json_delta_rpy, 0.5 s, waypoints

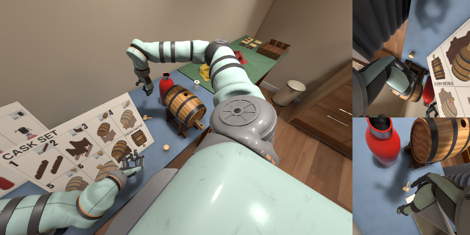R 508 -316 203, 60 18 -78, -76 -20 -62, 41, tips 13 3 105, 13 76 106, 5 37 62. L 291 -89 155, 74 -65 -18, 59 49 64, 0, tips 18 -37 67, 15 -40 104, 5 -37 63. Base. Head -49 52. Camera 76 -58 625, 36 -47 -81, -75 -66 5

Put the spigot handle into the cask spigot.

{"right": {"position": {"x": -7.4, "y": 18.0, "z": -44.5}, "rotation": {"roll": -1.6, "pitch": 12.6, "yaw": -31.7}, "grip": 0.50, "thumb": {"thumb_x": 0.1, "thumb_y": 0.9, "thumb_z": -0.3}, "index": {"index_x": 0.0, "index_y": 0.2, "index_z": 0.0}, "middle": {"middle_x": 0.0, "middle_y": 0.0, "middle_z": -0.7}}, "left": {"position": {"x": -0.2, "y": -0.2, "z": 0.0}, "thumb": {"thumb_x": -0.4, "thumb_y": 0.1, "thumb_z": 0.1}, "index": {"index_x": -0.2, "index_y": 0.3, "index_z": 0.1}, "middle": {"middle_x": 0.0, "middle_y": 0.3, "middle_z": -0.1}}, "base": {"forward": 0.1, "left": 0.1, "turn_left": 0.0}}
